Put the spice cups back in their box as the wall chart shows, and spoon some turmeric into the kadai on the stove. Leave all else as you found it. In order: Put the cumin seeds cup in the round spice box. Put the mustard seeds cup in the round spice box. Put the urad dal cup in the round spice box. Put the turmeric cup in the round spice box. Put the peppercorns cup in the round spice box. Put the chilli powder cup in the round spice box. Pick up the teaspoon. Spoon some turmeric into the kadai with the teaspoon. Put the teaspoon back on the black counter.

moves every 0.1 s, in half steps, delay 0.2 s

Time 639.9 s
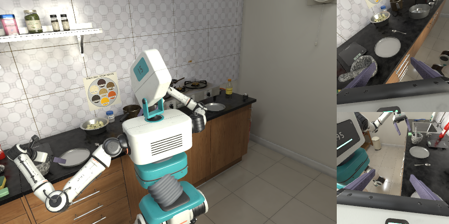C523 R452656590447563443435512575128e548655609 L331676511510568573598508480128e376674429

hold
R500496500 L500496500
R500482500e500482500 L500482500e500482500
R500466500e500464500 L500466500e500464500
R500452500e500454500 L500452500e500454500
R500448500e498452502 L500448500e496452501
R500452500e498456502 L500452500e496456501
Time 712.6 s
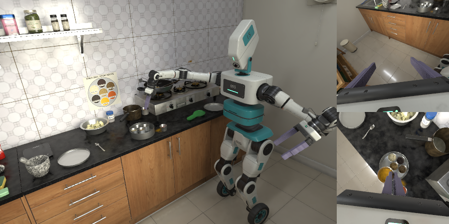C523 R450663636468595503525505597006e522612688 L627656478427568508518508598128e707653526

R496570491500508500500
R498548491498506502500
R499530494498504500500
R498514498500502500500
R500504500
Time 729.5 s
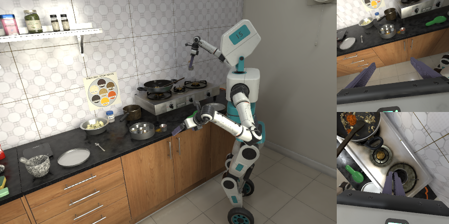C523 R540619789475597508514495599006e613594762 L520656532454568557582508557128e614653508

R498500498 B500500579
L502500498 B500500581
B500500582
B500500583
B500500583
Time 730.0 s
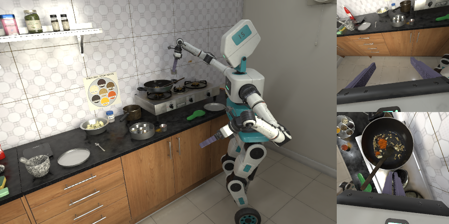C523 R499619753474597500484495599006e576594749 L555656502439568541562508578128e653654507

B500500582
B500500581
B500500579
B500500576
B500500572
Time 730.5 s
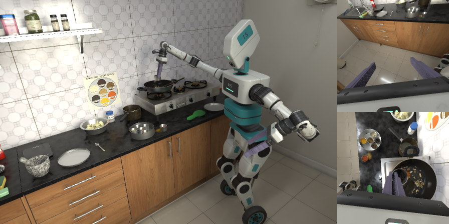C523 R469619704475597492455495589006e544594724 L600656482429568521535508593128e691654517

B500500568
R500498502 L498502500 B500500563
B500500558
R500500502 B500500552
B500500545
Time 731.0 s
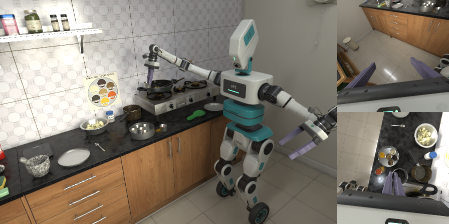C523 R457618658478597486433495574006e524594697 L640656478426568502509508599128e718654534

R500500502 L498498502 B500500538
B500500531
R500500502 B500500524
B500500516
R501500504 L498500500 B500500508
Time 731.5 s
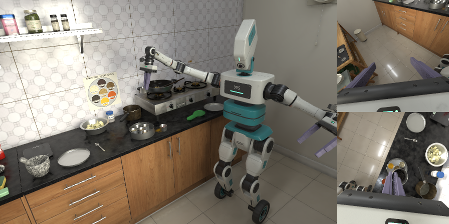C523 R455619630480597483423495563006e517594681 L663656480427568490494508600128e731653546

hold
hold
hold
hold
R498510500
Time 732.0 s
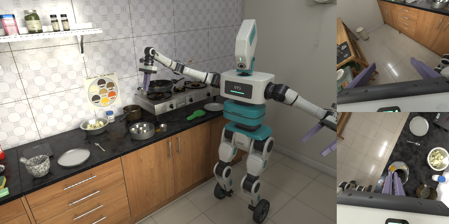C523 R455619627481597482422495562006e516594680 L666656480427568489492508599128e732653547

R494524499
R487544495
R481562492
R475582493
R473594492
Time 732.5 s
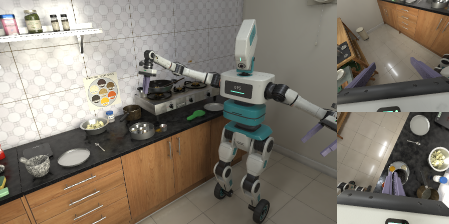C523 R453628626481597483422495562006e515599682 L666656480427568489492508599128e732653547

R471600490
R471602490
R471602490
R469602490
R469600490
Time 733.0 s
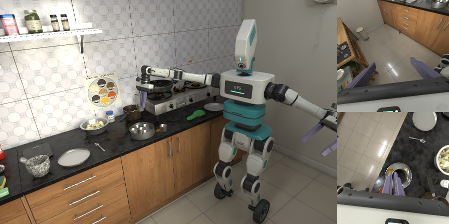C523 R445655624481597483421495562006e513610683 L666656480427568489492508599128e732653547

R471598490
R475586491
R479570494
R485548495
R493530496
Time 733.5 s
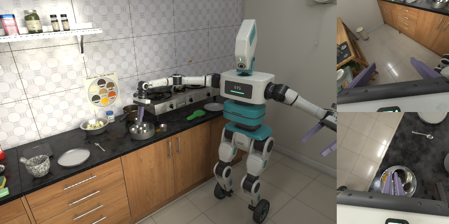C523 R438679621481597483421496562006e511619678 L666656480427568489492508599128e732653547

R496512499
hold
hold
hold
hold
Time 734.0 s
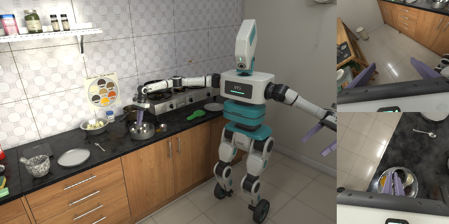C523 R436684621481597482421495562006e511620676 L666656480427568489492508599128e732653547

hold
R500508500500504500500
R498520500500508500500
R498534500500508500500
R500540500
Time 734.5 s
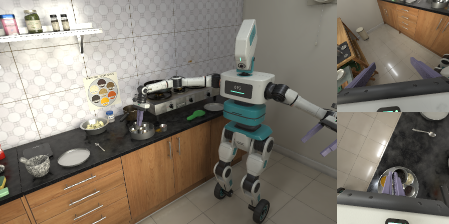C523 R436686621480597483423495564006e511621676 L667656480427568489492508599128e732653547

R500540500500502502500
R500534500
R500534500
R500534500
R500534500
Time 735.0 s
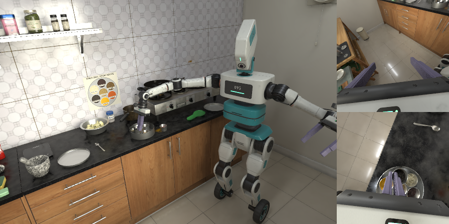C523 R436696621479596483425495566006e511625676 L666656480427568489492508599128e732653547

R500530500
R500524500
R500518500
R500510500
hold
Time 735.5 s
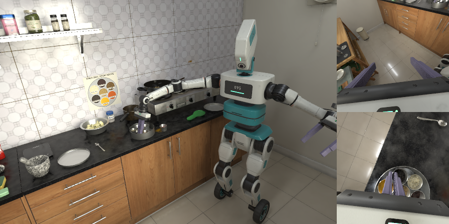C523 R436703621479596483425495566006e511629675 L666656480427568489492508599128e732653547

hold
hold
hold
R500500500500500500510
R500500500500500500508
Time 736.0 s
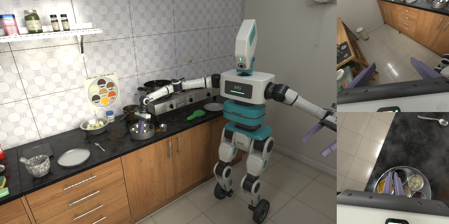C523 R436704621479596483425495566006e511629675 L666656480427568489492508599128e732653547

hold
hold
hold
R502494500
R504484503
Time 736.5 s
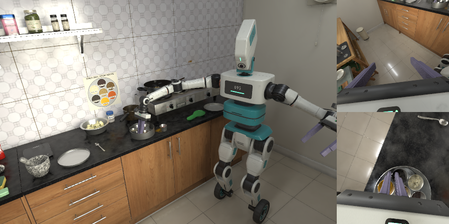C523 R436704621479596483425495566014e511629675 L666656480427568489492508599128e732653547

R507466507e500476518
R512444511500500498509
R525432517500506498500
R540432524501516496500
R547450528502526492500
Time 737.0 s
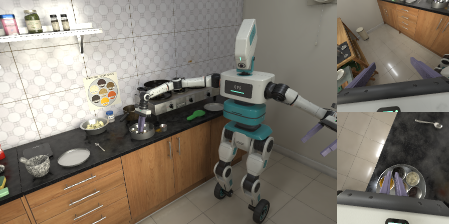C523 R439693623479596484426495567014e512623682 L666656480427568489492508599128e732653547

R552478527502532490500
R554498527502536490500
R554504527502536488500
R554504525502536488500
R554504525502536490500
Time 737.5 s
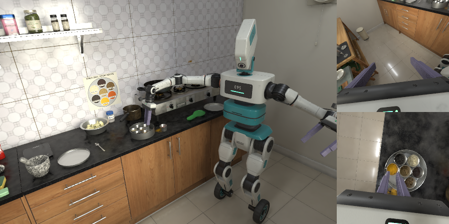C523 R453686631482598491449499586023e515620693 L666656480427568489492508599128e732653547

R554502527502536490500
R554502525500536488500
R554502525500536488500
R554504525502536490500
R552504525502536490500
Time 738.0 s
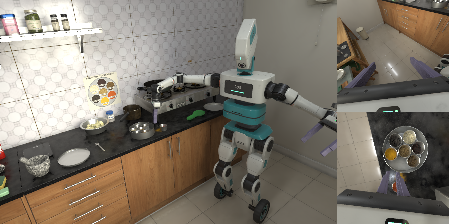C523 R468687638489599497480501598023e518620702 L666656480427568489492508599128e732653547

R551502523502534490500
R539502518502526492500
R526502511501516494500
R515500505501508496500
hold
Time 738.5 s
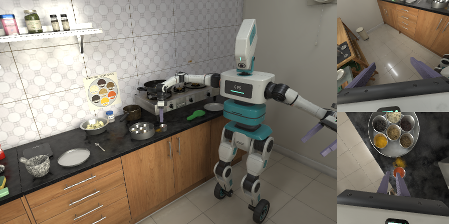C523 R479688643496600500507500600023e521620707 L666656480427568489492508599128e732653547

hold
R500502500
R500510500
R498520502
R496538501
R498554502
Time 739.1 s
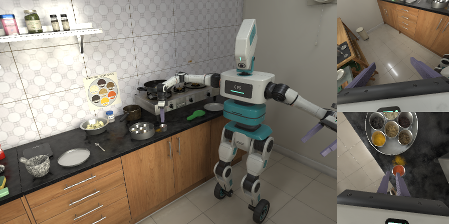C523 R480689643497600500508500600023e521621708 L666656480427568489492508599128e732653547

R498560502
R498556502
R498540500
R498526500
R500512500
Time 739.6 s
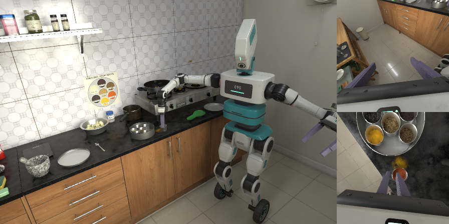C523 R479703644497600501508500600023e520623706 L666656480427568489492508599128e732653547

hold
hold
R500500500500502500477
hold
hold
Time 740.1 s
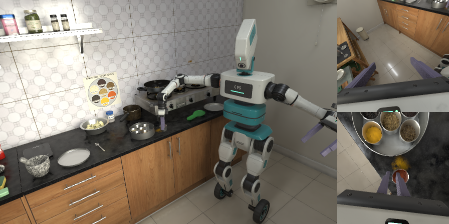C523 R479705644496600500508500600023e520624706 L666656480427568489492508599128e732653547

hold
hold
hold
hold
hold
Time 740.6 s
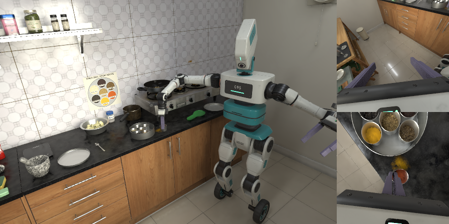C523 R479705644496600501509499600006e520624706 L667656480427568489492508599128e732653547

hold
hold
R500494498
R500482498500498498500
R500462500504498499500
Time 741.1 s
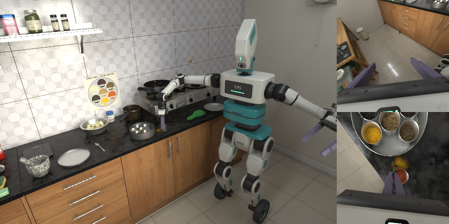C523 R479705644497600501509499600006e520624706 L667656480427568489492508599128e732653547

R498444502506498499500e493484493
R496426499504498499500e493480493
R488416498502496498500e496480489
R467436489502484500500
R445464479502472500500
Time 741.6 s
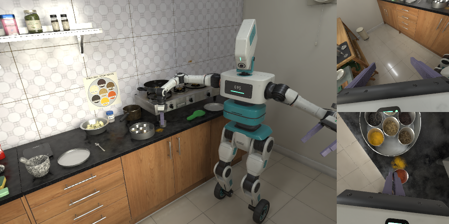C523 R479690643497600504507496600005e519620705 L666656480427568489492508599128e732653547

R434488472500466500500
R432498474500466502500
R435504477500468502500
R441504478500472502500
R457502483500480502500
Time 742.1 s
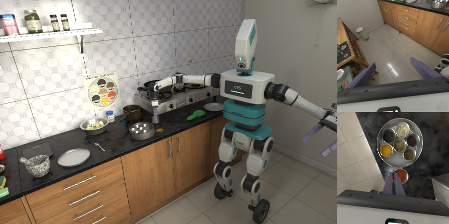C523 R464683638497600504480496598005e514619691 L666656480427568489492508599128e732653547

R473502490500488502500
R488502498500494502500
hold
R500500500
hold
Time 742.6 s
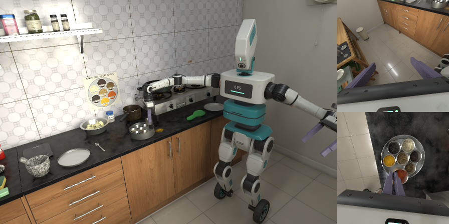C523 R455684635496600503467496594005e512619685 L666656480427568489492508599128e732653547

hold
hold
R500508500502502500500
R500520500502504502500
R500532500502504502500
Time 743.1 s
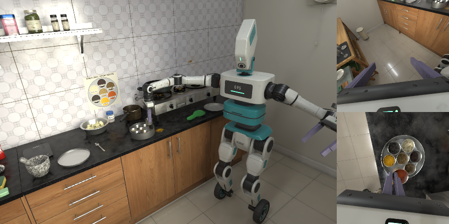C523 R455684635496600503468496594005e512619685 L666656480427568489492508599128e732653547

R500538502
R500538500
R500534500
R500532500
R500532500
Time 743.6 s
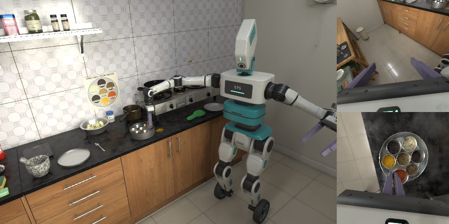C523 R455693635495600504470495595005e512622685 L666656480427568489492508599128e732653547

R500532500
R500530500
R500524500
R500520500
hold
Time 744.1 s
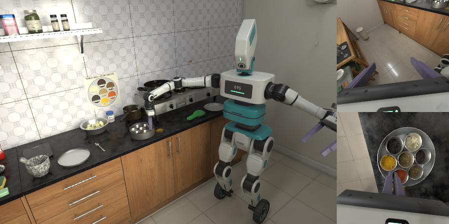C523 R455702635495600504470495595005e512625684 L666656480427568489492508599128e732653547

hold
hold
R500500500500500500510
R500500500500500500508
hold
hold
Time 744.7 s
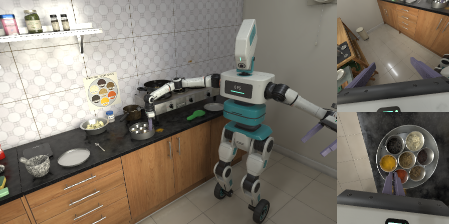C523 R455704635495600504470495595005e512626684 L666656480427568489492508599128e732653547

hold
hold
R500496500
R500488500
R502470498
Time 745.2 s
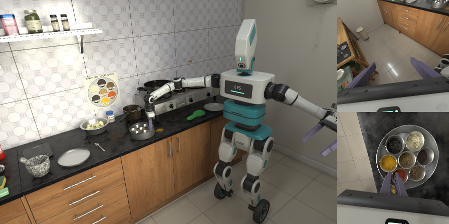C523 R455703635495600504470495595013e512626684 L666656480427568489492508599128e732653547

R503452496e498476502
R504436491500504502513
R506426481501510504500
R509440465501518506500
R510468449500526510500
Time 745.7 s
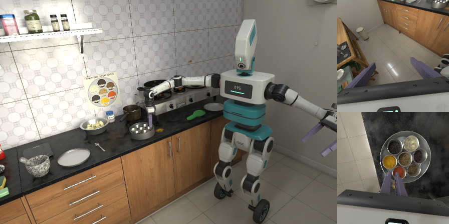C523 R456689633493600504473494596013e512620685 L666656480427568489492508599128e732653547

R510492443500532512500
R508500442500532512500
R510502443500532512500
R510502443499532514500
R510502443499532514500
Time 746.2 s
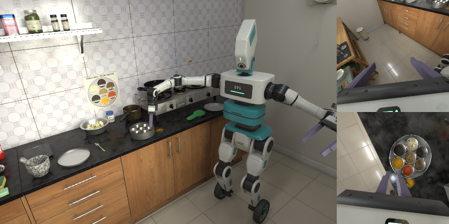C523 R459685618484598507501493600026e511618676 L666656480427568489492508599128e732653547

R510502443497532514500
R510502443499532514500
R509502445500532512500
R511502447500530512500
R510502451500528512500
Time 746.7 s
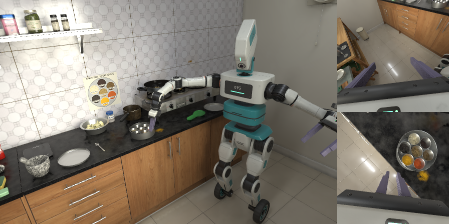C523 R462686602475596512532496595026e511619662 L666656480427568489492508599128e732653547

R508502461498522510500
R504502472498514508500
R503500486499508504500
R501500494
hold
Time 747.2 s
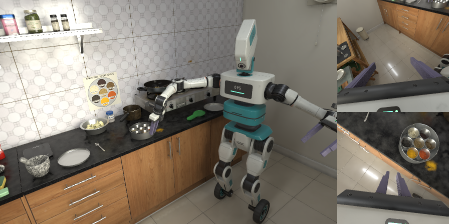C523 R463686593470594517549500587026e513619651 L666656480427568489492508599128e732653547

hold
hold
B500500495
B500500481
R500500502 L498500500 B500500463
R497500504 B500500452
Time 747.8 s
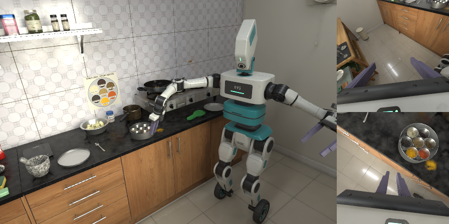C523 R463686597470594518551500586026e513619654 L663656479427568491495508600128e730653545

R497500504 B500500454
B500500466
B501500484
R503500495 B505500497
R501500496 L502500500 B513500500
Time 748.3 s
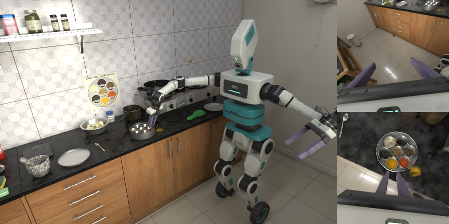C523 R459686622473594521562500578026e517619671 L641656478427568501508508599128e717653533

B524500497
B534500495
B542500493
L498502498 B549499492
B556499491
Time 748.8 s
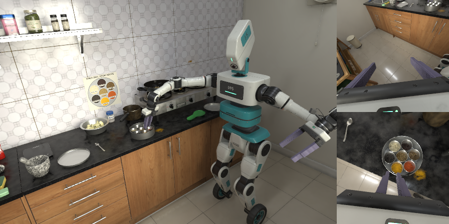C523 R447686616473594522563500578026e506619664 L628656470426568501509508599128e704653524

B562500490
B565500489
B567499489
B568499489
B568499489
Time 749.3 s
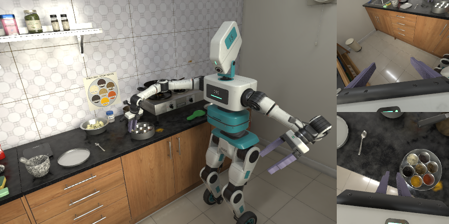C523 R419686605474594523566500575026e479619651 L594656452427568504513508599128e672653503

B566499490
B562500490
B557500491
B551500492
B543499493
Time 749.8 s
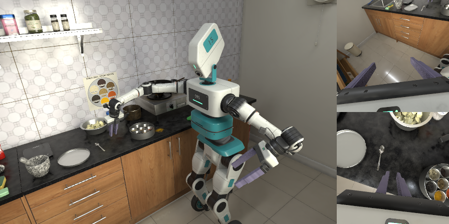C523 R388686594475594524569500573026e450619638 L557656434427568507517508598128e638653483

B535500494
R502498500 B526500496
B517500497
B508500499
hold
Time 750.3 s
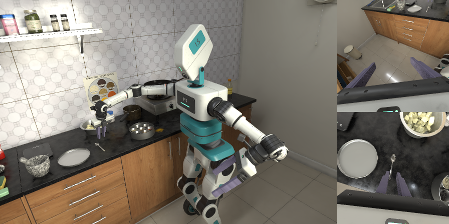C523 R373686589476594524570500571026e436619632 L538656426427568509519508598128e620653473

hold
hold
hold
R498510502
R495522503
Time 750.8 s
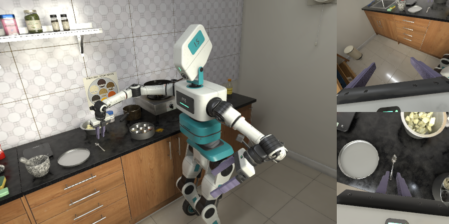C523 R373686589475594524570500571026e436619632 L538656426427568509519508598128e620653473

R493544507500502500500
R488562510
R485576513500502500500
R483580513500502500500
R485566511
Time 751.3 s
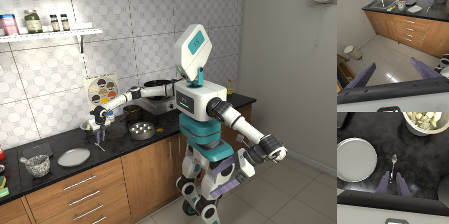C523 R370699591476594525571500570026e436625630 L538656426427568509519508598128e620653473

R490546510
R493528507
R495520503
hold
R500506500500500500474
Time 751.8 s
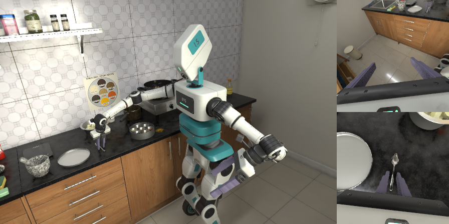C523 R367711593476594525572500570026e436631627 L538656426427568509519508598128e620653473

hold
hold
hold
R500506502
hold
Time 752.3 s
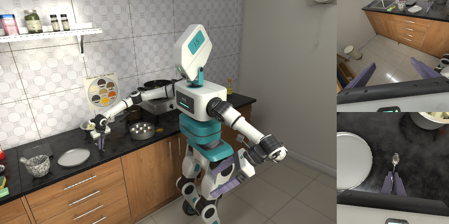C523 R367711593476594525572500570006e436631627 L539656426427568509519508598128e620653473

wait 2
R500496502
R500484502
R498460500
R503438496498500500500
R517422489497498495500
